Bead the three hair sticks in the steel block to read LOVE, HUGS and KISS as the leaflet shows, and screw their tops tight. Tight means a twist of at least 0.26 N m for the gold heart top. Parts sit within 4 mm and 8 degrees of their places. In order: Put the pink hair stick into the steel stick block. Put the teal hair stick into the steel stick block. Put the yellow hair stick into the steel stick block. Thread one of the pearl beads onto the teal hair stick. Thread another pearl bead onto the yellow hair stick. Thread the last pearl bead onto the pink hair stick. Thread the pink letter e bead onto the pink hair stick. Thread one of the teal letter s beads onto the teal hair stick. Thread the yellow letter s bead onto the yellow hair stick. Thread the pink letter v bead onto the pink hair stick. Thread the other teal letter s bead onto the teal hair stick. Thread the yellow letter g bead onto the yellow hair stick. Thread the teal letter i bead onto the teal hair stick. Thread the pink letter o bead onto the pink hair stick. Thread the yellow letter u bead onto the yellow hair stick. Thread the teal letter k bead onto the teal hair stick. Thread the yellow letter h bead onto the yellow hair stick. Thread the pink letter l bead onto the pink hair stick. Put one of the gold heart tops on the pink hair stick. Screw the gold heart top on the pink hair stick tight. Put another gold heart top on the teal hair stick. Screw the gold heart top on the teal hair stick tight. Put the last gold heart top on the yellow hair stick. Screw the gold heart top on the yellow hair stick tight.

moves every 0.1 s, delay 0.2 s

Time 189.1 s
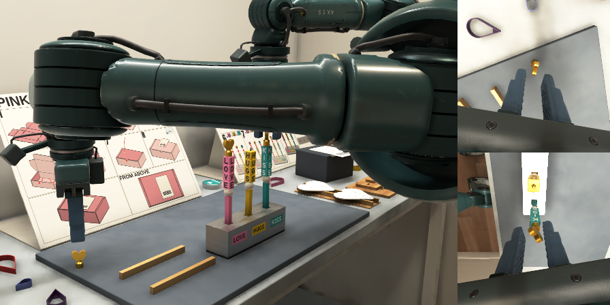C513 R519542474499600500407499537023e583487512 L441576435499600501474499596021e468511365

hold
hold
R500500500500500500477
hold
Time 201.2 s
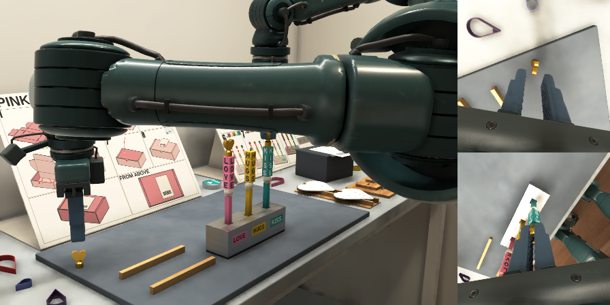C513 R519542474500600501600500496005e585470503 L441576435499600501474499596021e468511365

hold
R499500500500496500514
R499500500500476500500
R500500500500456500500
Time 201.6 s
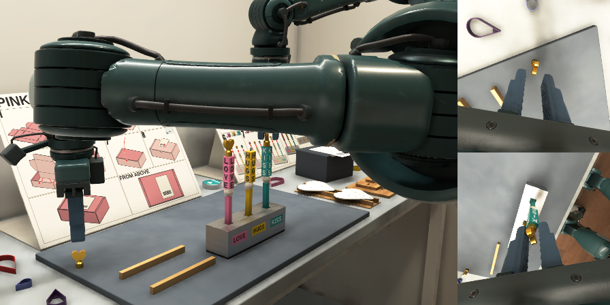C513 R519543474500600500599500486015e586469503 L441576435499600501474499596021e468511365

R500500500499448500500e500511508
R500500500499446500500
R500500500500446501500
R500500500500446501500
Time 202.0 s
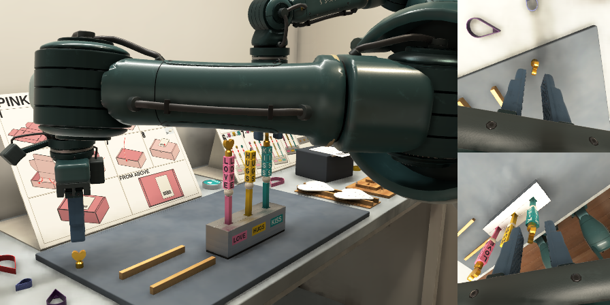C513 R519543474500600499587500549029e585473505 L441576435499600501474499596021e468511365

R500500499500446500500
R499500499500446500500
R500500500500446500500e498509504
R500500500500446500500
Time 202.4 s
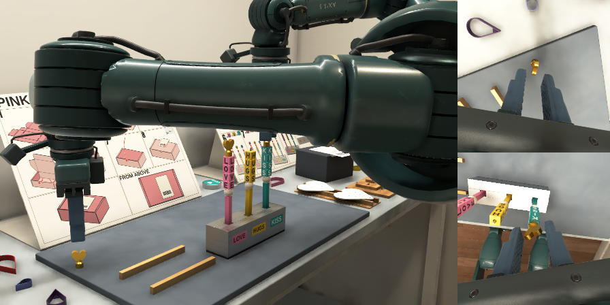C513 R519543474500600500523500597029e585480509 L441576435499600501474499596021e468511365

R500500500500446500500
R500500500500446500500
R500500500500446500500
R500500500500448500494e499507502
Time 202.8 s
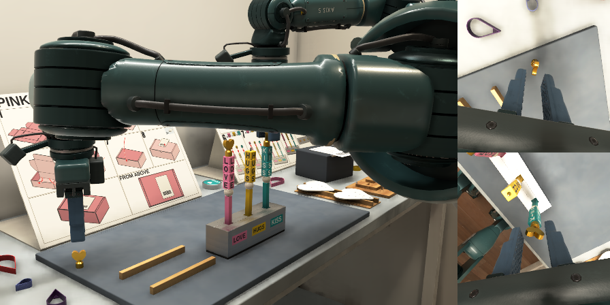C513 R519543474500600500443500582029e584484511 L441576435499600501474499596021e468511365

R500500500499456500500
R500500500500467500500
R500500500500482500500
R500500500500494500500
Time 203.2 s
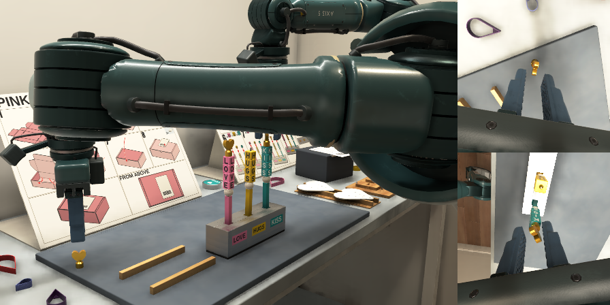C513 R519542474500600500403500525023e583488512 L441576435499600501474499596021e468511365

hold
R500500500500501500477
hold
R500500500500500500500
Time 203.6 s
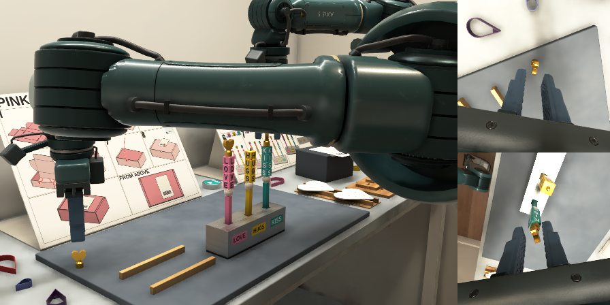C513 R519542474500600500401500514023e583489513 L441576435499600501474499596021e468511365

hold
hold
hold
R500500500500504500500
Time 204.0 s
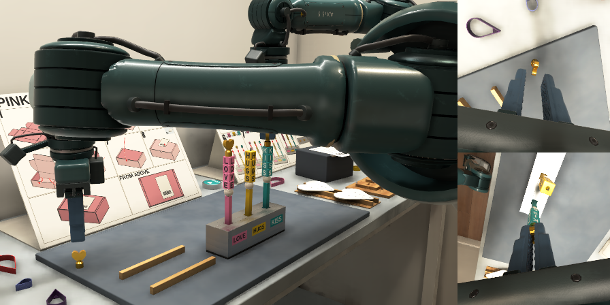C513 R519542474500600500401500514005e583489513 L441576435499600501474499596021e468511365

R500500500500523500500
R500501500500543500500
R500501500500552499500e501489496
R501501500500554499500
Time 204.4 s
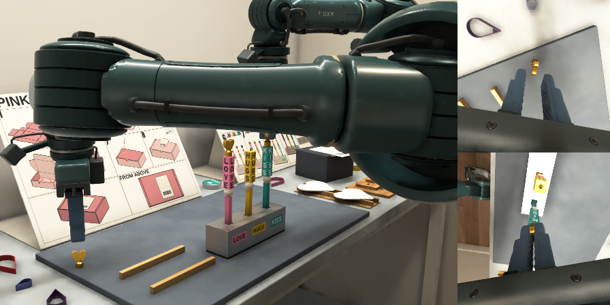C513 R519542474499600500408499538005e583489512 L441576435499600501474499596021e468511365

R501501500500554500500
R501501500500554499500
R501501500499554499500e501488495
R501501499500554499500
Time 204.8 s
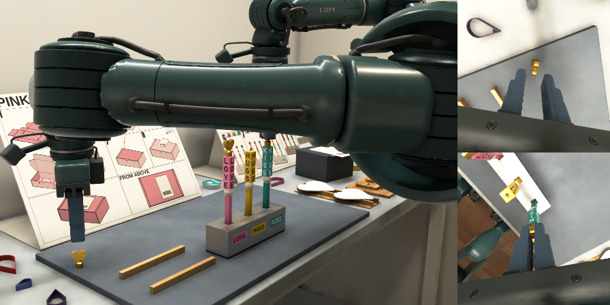C513 R519542474499600500465499594005e584484511 L441576435499600501474499596021e468511365

R501501499500554499500
R500501499499554499500
R501501500499554499500
R501501500499554499500e501486492
